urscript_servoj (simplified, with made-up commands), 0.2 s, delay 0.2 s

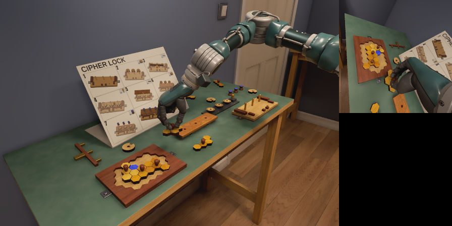R joints 112 50 -115 107 68 -60 65, 592 -167 103, -1 0 -100, 100 -1 -1, 8, tips 15 34 124, 24 56 125, 6 58 125, -10 40 65, -22 39 58. Torso joints 640. Base. Camera 583 483 461, 2 -90 -44, -100 -1 -3
servoj([1.9503, 0.8782, -2.0011, 1.8598, 1.1814, -1.0390, 1.1346])
rq_move(234)
set_thumb([0.015, 0.034, 0.124])
set_index([0.024, 0.056, 0.125])
set_middle([0.006, 0.058, 0.125])
set_ring([-0.010, 0.040, 0.065])
set_little([-0.022, 0.039, 0.058])
set_torso([0.640])
set_base([0.000, 0.000, 0.0000])

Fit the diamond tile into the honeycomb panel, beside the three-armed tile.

servoj([1.8571, 0.5381, -1.9805, 1.4899, 1.1919, -1.1290, 1.3537])
rq_move(243)
set_thumb([0.015, 0.036, 0.124])
set_index([0.023, 0.054, 0.125])
set_middle([0.006, 0.057, 0.125])
set_ring([-0.010, 0.041, 0.065])
set_little([-0.021, 0.039, 0.059])
